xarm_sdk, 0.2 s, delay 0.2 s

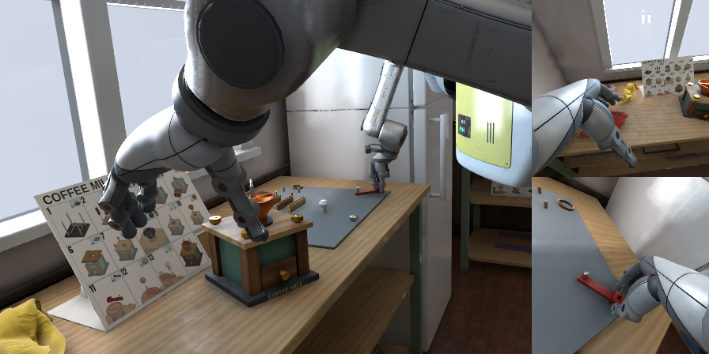R 121 -766 29, 0 0 -100, 7 -100 0, 19, tips 16 32 134, 25 67 135, 6 67 135, -11 44 68. L 583 417 343, -9 -50 -86, -94 33 -10, 104, tips 9 10 133, 25 -112 135, 6 -113 135, -11 -113 131. Base. Camera 514 845 473, 0 -97 -23, -100 2 -8
right.set_servo_cartesian([120.6, -766.4, 29.4, 179.8, 0.1, 4.1])
right.set_gripper_position(152)
right.move_thumb(15.6, 32.4, 133.9)
right.move_index(25.4, 67.3, 135.4)
right.move_middle(6.3, 66.9, 134.8)
right.move_ring(-10.8, 43.7, 67.8)
left.set_servo_cartesian([582.6, 416.9, 342.6, -173.7, -30.1, -112.8])
left.set_gripper_position(850)
left.move_thumb(8.8, 9.9, 133.1)
left.move_index(24.9, -112.5, 134.8)
left.move_middle(6.5, -112.6, 135.3)
left.move_ring(-11.3, -113.1, 131.3)
base.move(0.0, 0.0, 0.0)

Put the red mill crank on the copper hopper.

right.set_servo_cartesian([169.3, -736.4, 77.6, 179.9, 0.1, 10.2])
right.set_gripper_position(29)
right.move_thumb(18.2, 56.2, 125.5)
right.move_index(23.7, 54.0, 131.2)
right.move_middle(6.0, 55.4, 130.1)
right.move_ring(-10.8, 44.7, 62.7)
left.set_servo_cartesian([581.8, 417.6, 342.7, -173.6, -30.2, -112.9])
